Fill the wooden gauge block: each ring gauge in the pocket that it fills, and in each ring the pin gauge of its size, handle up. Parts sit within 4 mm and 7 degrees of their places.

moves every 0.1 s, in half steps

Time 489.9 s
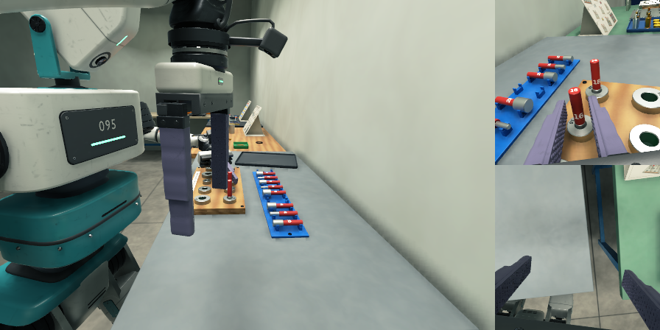C516 R487539327500600500482500402128e440492272 L487578453546534418413500451031e382543510

L498452501509500506500e497472507
L498444501519500513500e508456514
L504446499524496520500e519450519
L517454493519488523500e532446521
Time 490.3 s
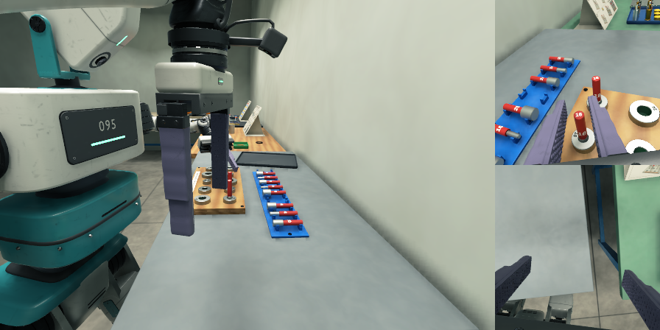C516 R487539327500600500482500402128e440492272 L487566453543548424413499450031e383535513

L528466484514482527500e545446524
L535480480513480528500e558452525
L539490479514478527500e574462523
L541496478516478528500
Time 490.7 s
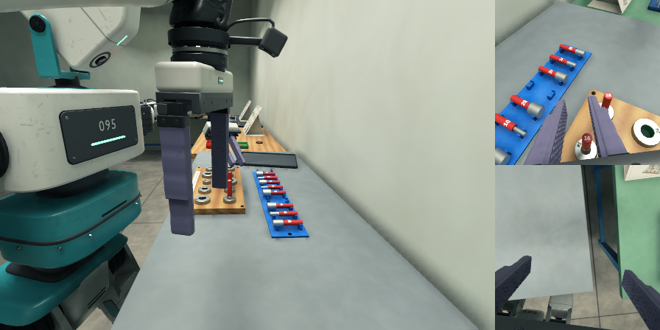C516 R487539327500600500482500402128e440492272 L494561449542566437423488437031e396524518

L540502476514478529500
L539504479513478528500
L539504479514480527500
L538504477516480528500
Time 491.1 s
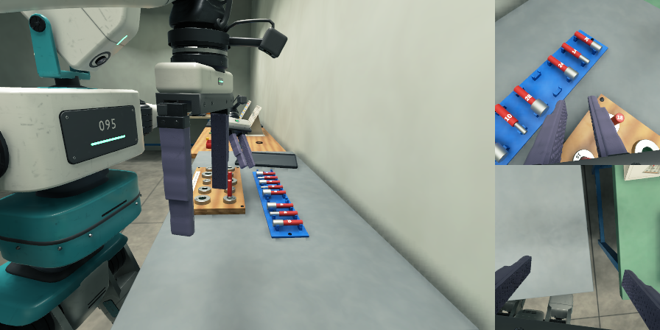C516 R487539327500600500482500402128e440492272 L503561444534580451437481425031e420521520

L537504476516478528500
L537506476516478528500
L536506479516480528500
L536506479516480528500
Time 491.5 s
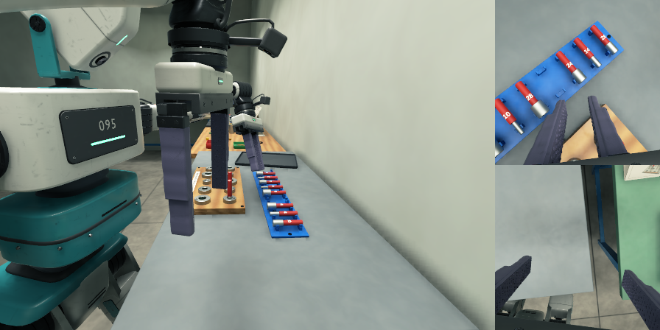C516 R487539327500600500482500402128e440492272 L511563439522591466454478414031e446523514

L535506477514480527500
L534508475516480528500
L535512477516480528500
L534514478516480528500
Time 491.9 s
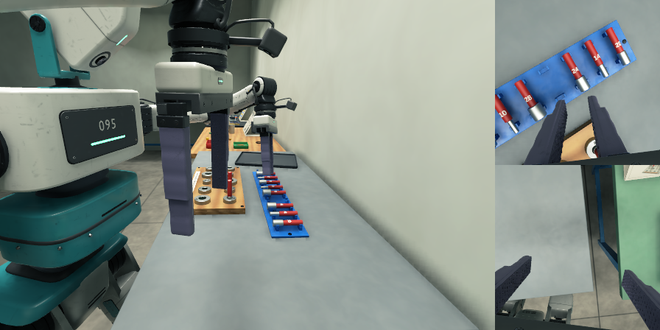C516 R487539327500600500482500402128e440492272 L519564434505598478472481406031e467522500

Re500502500 L531518478514480527500e565486433
L531520478516480525500
L528524480516480525500
L523532481516480528500e544492428
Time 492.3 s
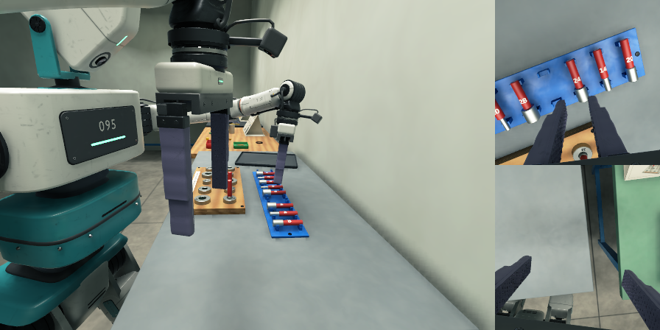C516 R487539327500600500482500402128e440492272 L525568430489599488488487402031e480520485

L519538486516480528500e539486427
L515542489515480524500e532490435
L510542493511484519500e524500445
Re497494500 L505542496508490511500
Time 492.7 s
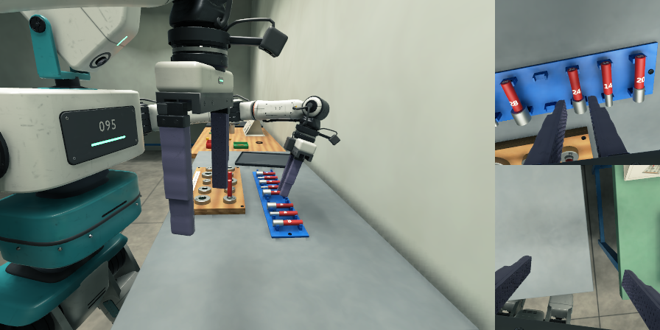C516 R487539327500600500482500402128e440492272 L528576427469595496505497400031e487519470

L504532499504496505500
L502514499
hold
L500500500
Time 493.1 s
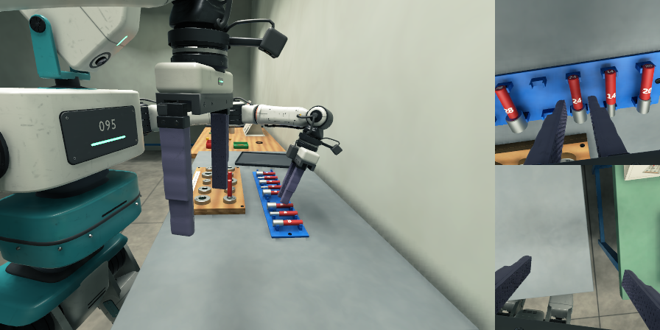C516 R487539327500600500482500402128e440491272 L529582426466594497508500400031e488520468

hold
L501510502
L501526502
L501534502
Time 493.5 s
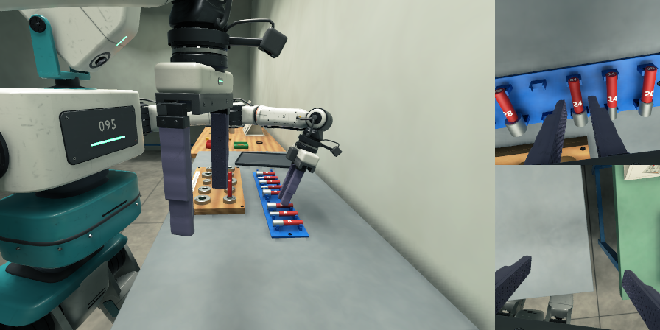C516 R487539327500600500482500402128e440491272 L529584426466594497508500400031e488521468

L500532500
L500522500
L500510500
hold
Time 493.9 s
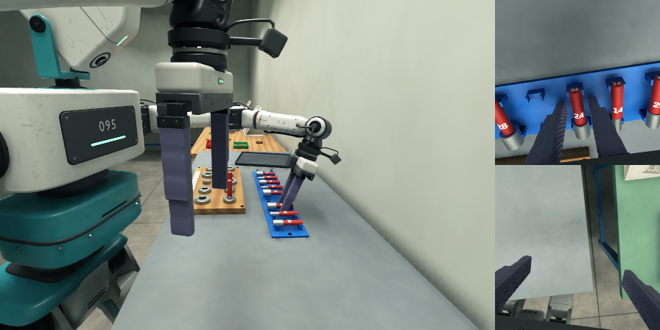C516 R487539327500600500482500402128e440491272 L529589427466594497508500400031e488523468

L499500498500500500477
hold
L500500500
hold
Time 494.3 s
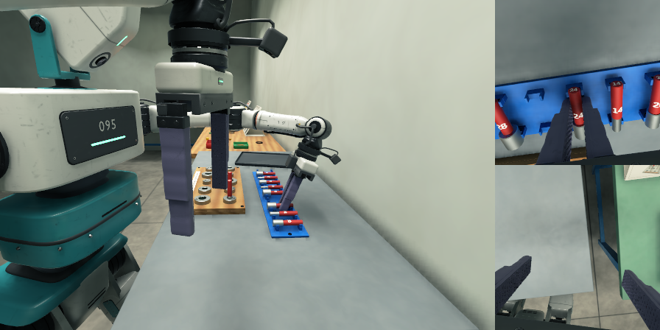C516 R487539327500600500482500402128e440491272 L529589426466594497508500400014e488523468

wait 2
L500496500
L502478499
L502456499498502497500
L500440497493508490500
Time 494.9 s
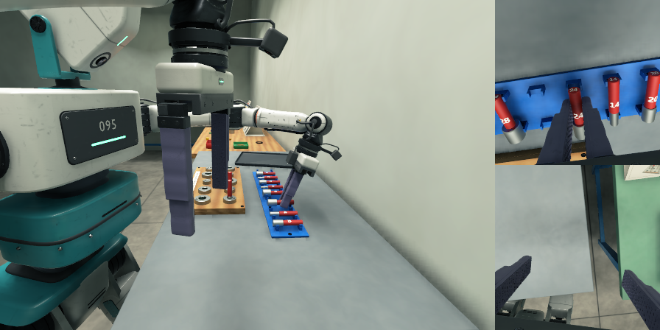C516 R487539327500600500482500402128e440491272 L529585426467594497507499400014e488521468

L499434498487514485500
L494438499481520481500
L490446500480522480500
L486450498479522478500
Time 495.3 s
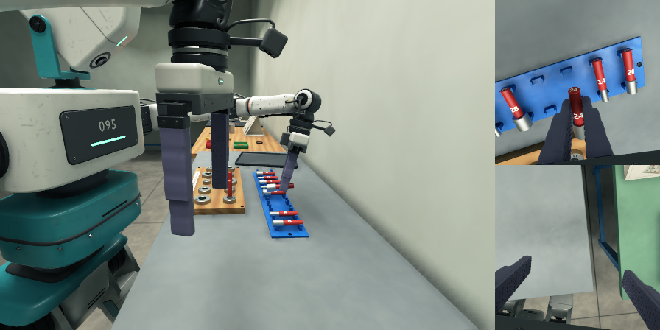C516 R487539327500600500482500402128e440491272 L528572426480597489492487401014e483517479

L480454500479522481500
L473458500479522481500
L467462502478524479500
L461466501479524478500
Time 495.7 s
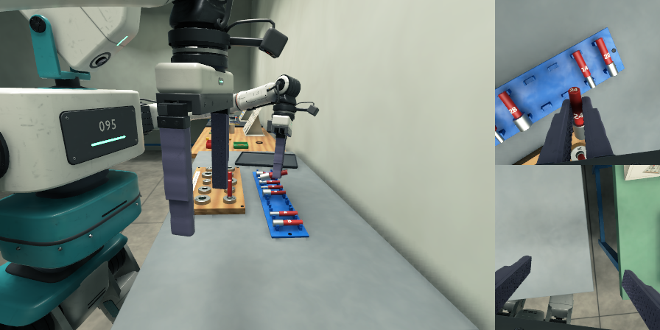C516 R487539327500600500482500402128e440491272 L523563426491597477475476406014e474516492

L458472503480522480500
L455478503479522481500
L454480501479524481500
L452482502479524478500
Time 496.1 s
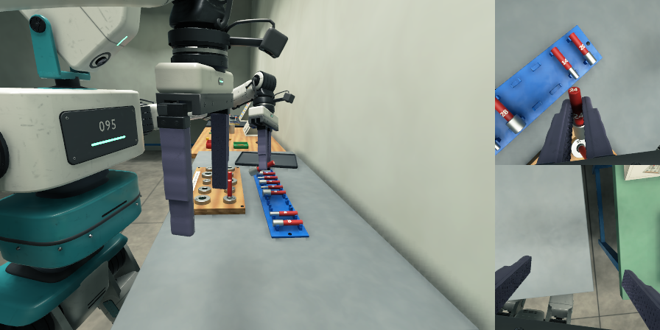C516 R487539327500600500482500402128e440491272 L513557427503592461452467418014e461519504

L451486504479522478500
L451488504478522479500
L450490502479524481500
L450492502480524480500
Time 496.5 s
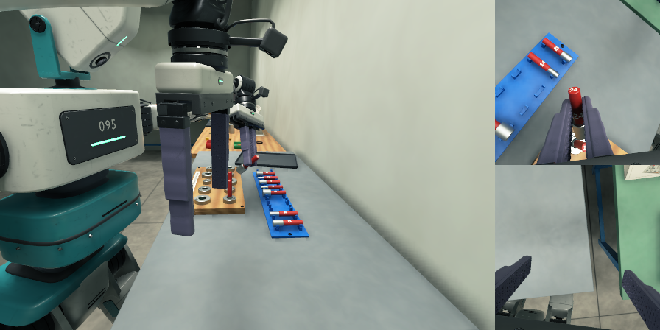C516 R487539327500600500482500402128e440491272 L502554427510583446434465434014e444521514

L448494503479522478500
L449494505479522478500
L448496503479524478500
L448500503480524480500
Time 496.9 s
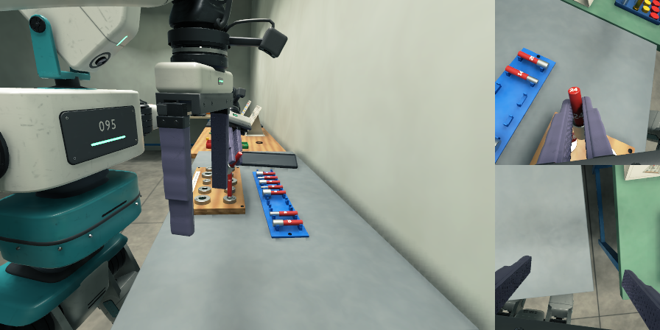C516 R487539327500600500482500402128e440491272 L492553428513573433420468449014e424522520

L446502504480524480500
L446504504479524478500
Re499500498 L448508503479524478500e426512497
L451512504479524478500e438516496
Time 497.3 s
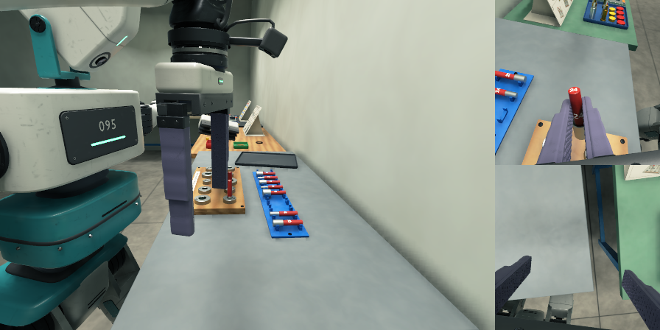C516 R487539327500600500482500402128e440491272 L479554429511558419407477471014e406523520

Re500500500 L452518505479524478500e445516493
L455526506479524478500e454518491
L460532502481524477500
L467542502483522480500
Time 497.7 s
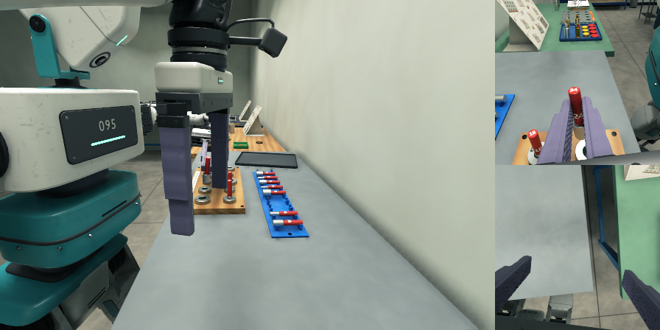C516 R487539327500600500482500402128e440491272 L469560429505542410401491491014e396526518

L472548503484520482500
L484548502491512487500
L493542500496506495500
L497526500
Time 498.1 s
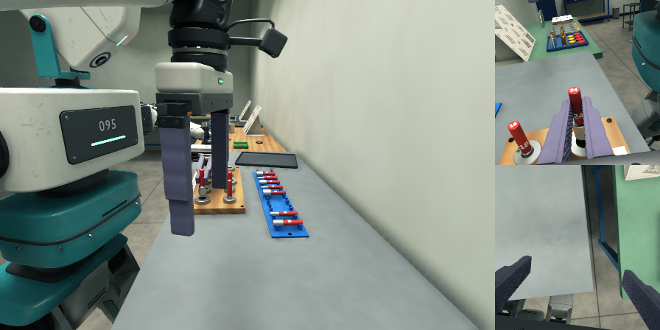C516 R487539327500600500482500402128e440491272 L465570430499534406400499501014e398528518

L498508501
L498500501502500499500
hold
hold
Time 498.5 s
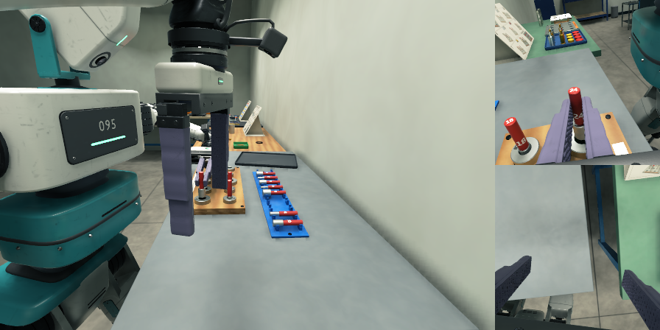C516 R487539327500600500482500402128e440491272 L465571430499535406400500501014e398528518

L501502502
L500506503
L500508503
L500510500
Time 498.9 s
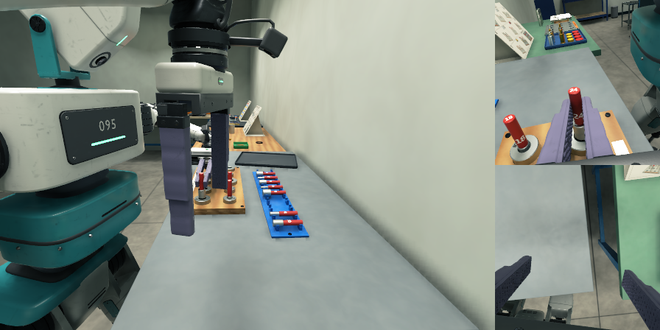C516 R487539327500600500482500402128e440491272 L465572430499535406400500501014e398528518

L500510500
L500510500
L500508500
L500508500
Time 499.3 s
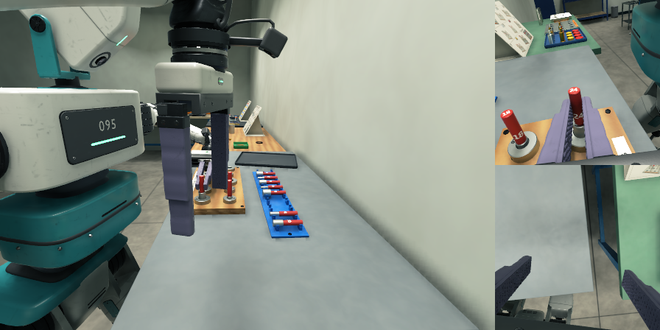C516 R487539327500600500482500402128e440491272 L465574430499535406400500501014e399528518

L500508500
L500510500
L500510500
L500508500
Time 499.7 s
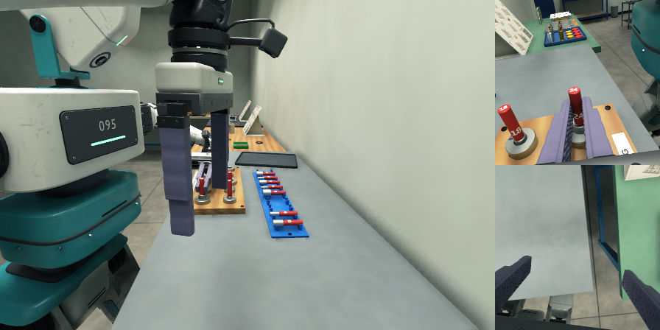C516 R487539327500600500482500402128e440491272 L465576430499535406400500501014e400528519

L500508500
L500508500
L501506502
hold
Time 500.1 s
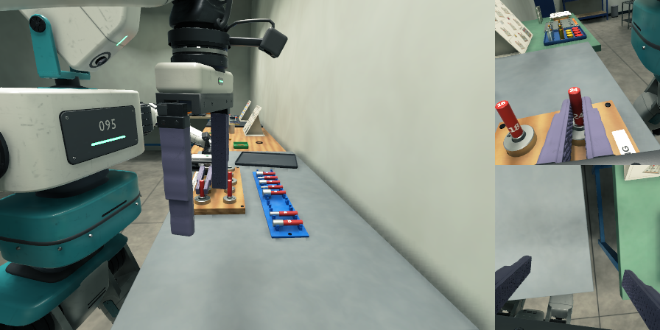C516 R487539327500600500482500402128e440491272 L465578430499534406400500501014e401528519

hold
L500502500500500500517
hold
hold
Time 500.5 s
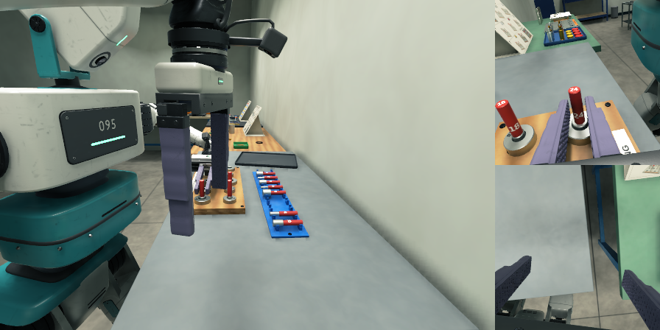C516 R487539327500600500482500402128e440491272 L465578430499534406400500501031e401528519

L500500500
hold
hold
L500488500502500499500
L500468500e480504497
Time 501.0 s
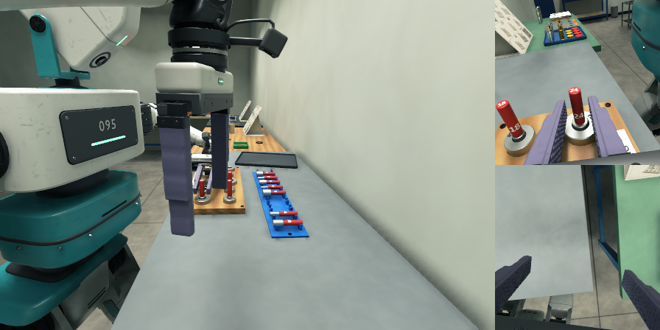C516 R487539327500600500482500402128e440491272 L465577430499535406400500501031e400528519

L500446500508498501500e474502494
L503430500518496504500
L514434495521490509500
L531452485519482516500
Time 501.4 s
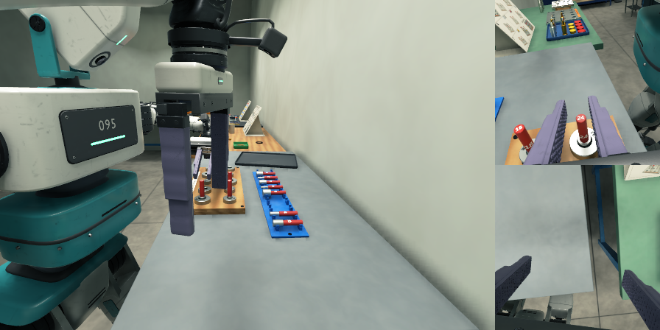C516 R487539327500600500482500402128e440491272 L467564430501545411400497497031e396526518

L545470480517478520500
L551484478517476520500
L551494478518474521500
L551500478518474521500
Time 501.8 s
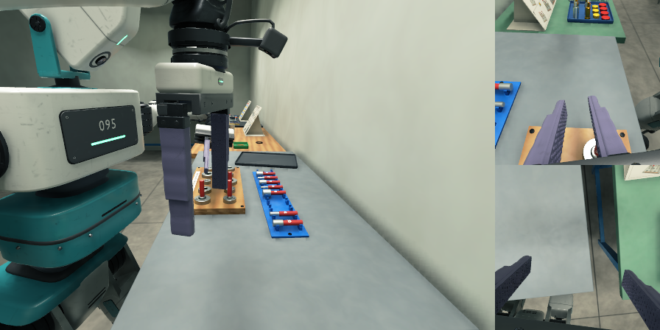C516 R487539327500600500482500402128e440491272 L477560425508558419404483478031e408523520

L551502478518474521500
L551504478520474520500
L549506479520474520500
L549504479519474519500
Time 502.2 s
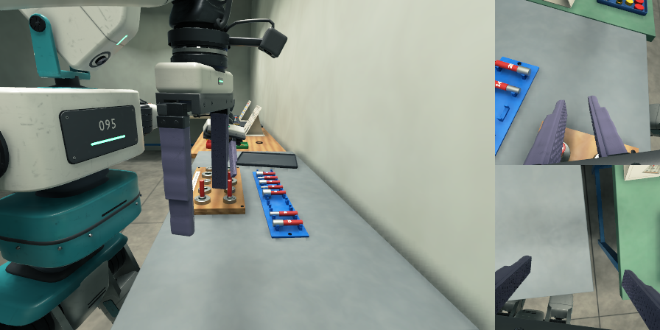C516 R487539327500600500482500402128e440491272 L486560421512570429412475460031e426522519

L548504480520474520500
L546504479520474520500
L546504479520474520500
L548504480518474521500
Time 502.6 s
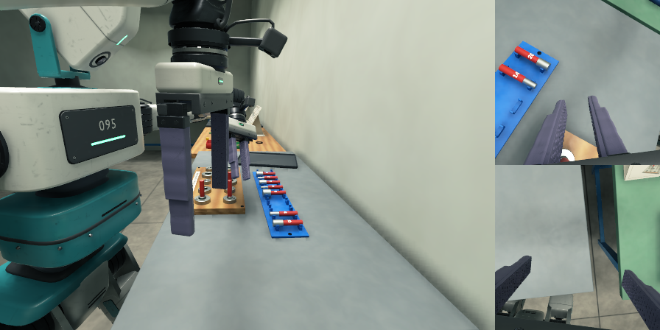C516 R487539327500600500482500402128e440491272 L498561416512583445428469438031e448523513

L548504480520474520500e584486452
L545504480520474520500e578482448
L545502480520474520500e575478440
L545504480520474520500
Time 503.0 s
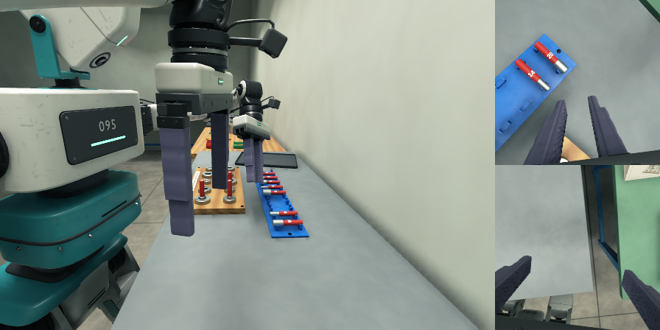C516 R487539327500600500482500402128e440491272 L508562412507591459447469421031e465519501

L545504480519476519500
L544506478519476519500
L542508479520476520500
L542510479521474519500
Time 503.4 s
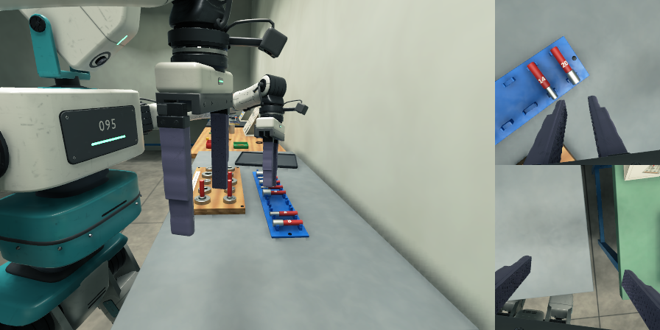C516 R487539327500600500482500402128e440491272 L518563407498596474467474409031e479515486

L542514479520474518500
L540520481519476519500
L537524483520476520500
L534532485520476520500
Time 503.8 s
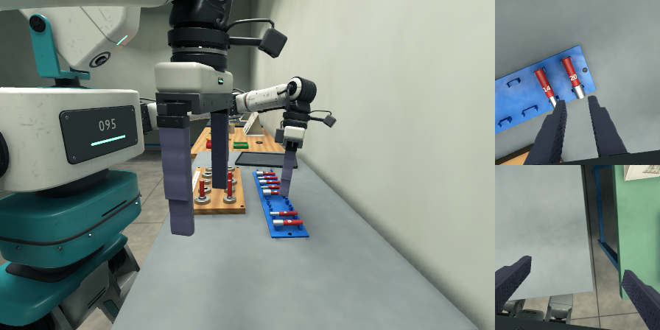C516 R487539327500600500482500402128e440491272 L526567403486598487488486402031e487514467

L528540487519476519500
L520548490517476517500
L512550496514482512500
L506548498509490506500
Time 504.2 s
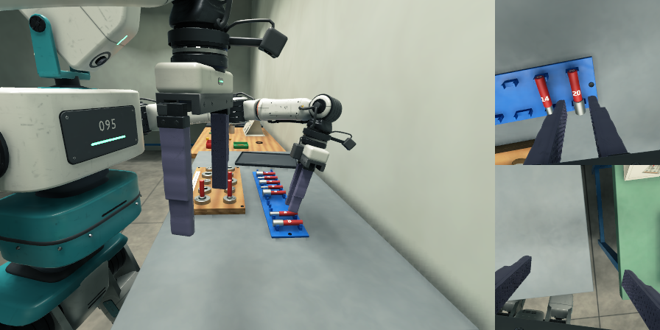C516 R487539327500600500482500402128e440491272 L531577401474596496506498400031e491517452

L503534500504496502500
L500516500501498502500
hold
hold
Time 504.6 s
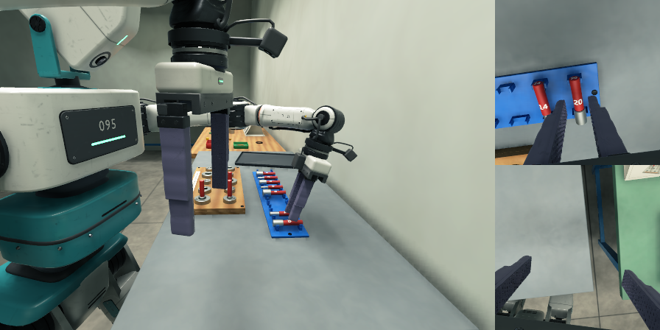C516 R487539327500600500482500402128e440491272 L531582401472596498508500400031e492519450

hold
L502516499
L502534499
L500536500
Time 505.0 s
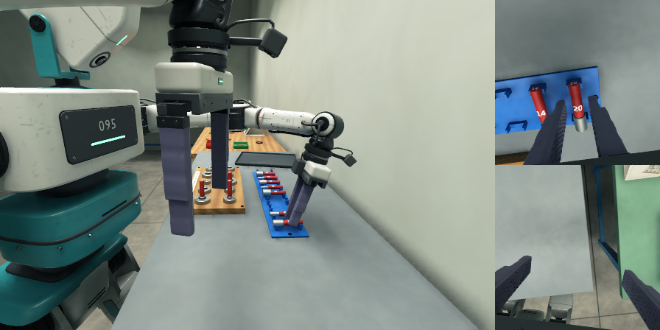C516 R487539327500600500482500402128e440491272 L531586400472596498508500400031e492521450

L500528500
L500516500
hold
hold
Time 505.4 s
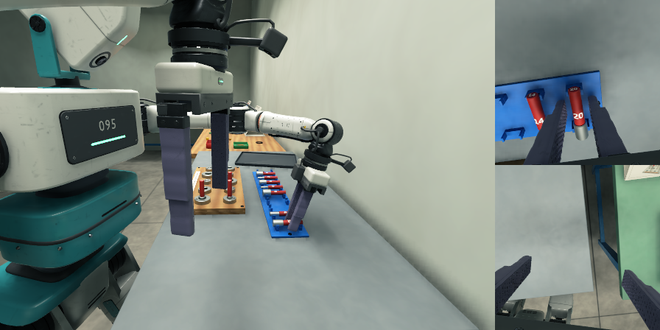C516 R487539327500600500482500402128e440491272 L531589400472596498508500400031e492523450

L501500502502500499476
hold
hold
hold
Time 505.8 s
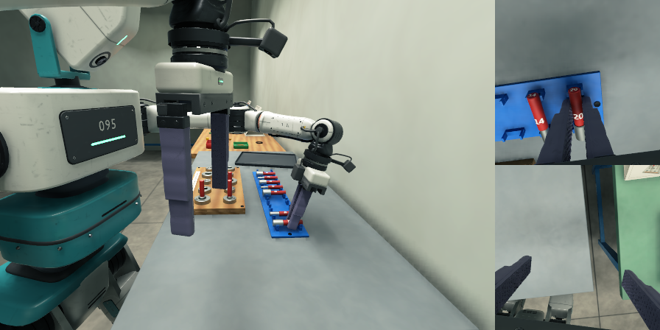C516 R487539327500600500482500402128e440491272 L531589401473596498508501400014e492523450

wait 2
L498496501
L498476501
L500452500498502497500
L497432502491508491500
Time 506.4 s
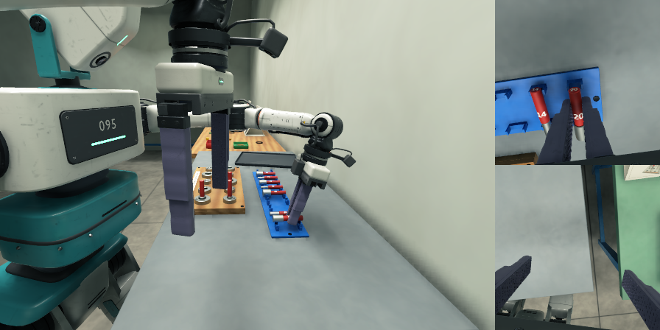C516 R487539327500600500482500402128e440491272 L531584401474597498508500400014e492520451

L492424506485516486500
L487428509481520481500
L481438514480522480500
L475448520479522481500
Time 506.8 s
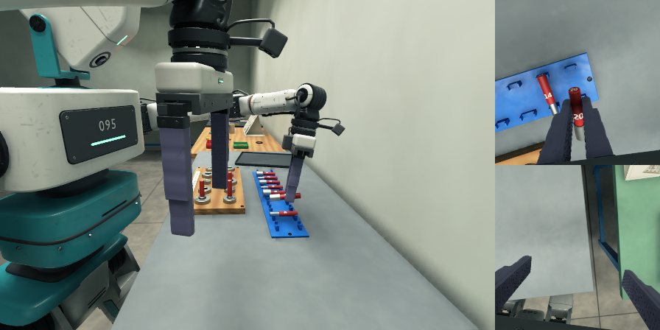C516 R487539327500600500482500402128e440491272 L529571402485598490495489401014e488514466

L470454524478522479500
L466460527478524479500
L461464531480524480500
L456472532480522480500
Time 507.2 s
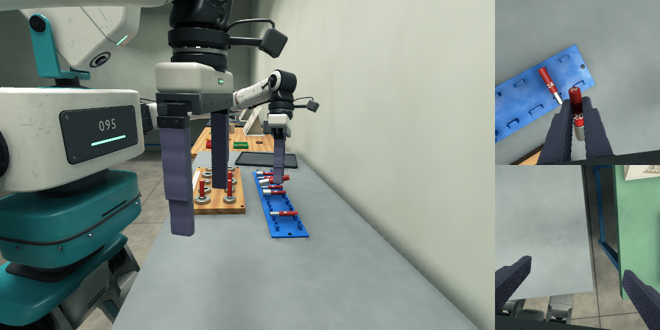C516 R487539327500600500482500402128e440491272 L521560409500596474472475407014e479514485

L455478533480522480500
L454482536479524481500
L454484536479524481500
L453488534479524478500
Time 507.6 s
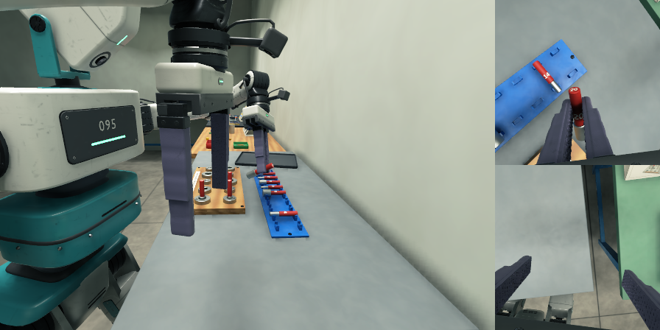C516 R487539327500600500482500402128e440491272 L511556416510590458452467418014e463519503

L453490534479524478500
L451492535480524480500
L451494535480522480500
L450494536479522478500
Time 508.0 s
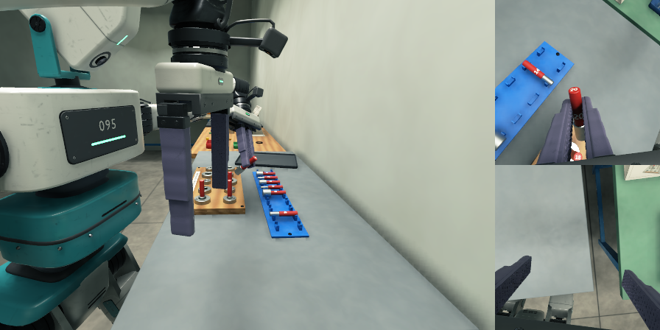C516 R487539327500600500482500402128e440491272 L501554424516580442434466434014e441522515

L450494536478524479500
L450496536479524478500e389504521
L450496536479524478500e395508509
L448496538479524478500e402510502
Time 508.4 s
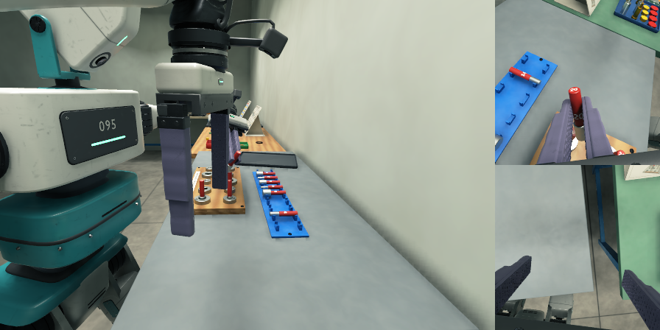C516 R487539327500600500482500402128e440491272 L490553432517566427418469452014e416523520

L448498538479524478500
L447500536481524477500
L447504536481524477500
L450510536479524478500
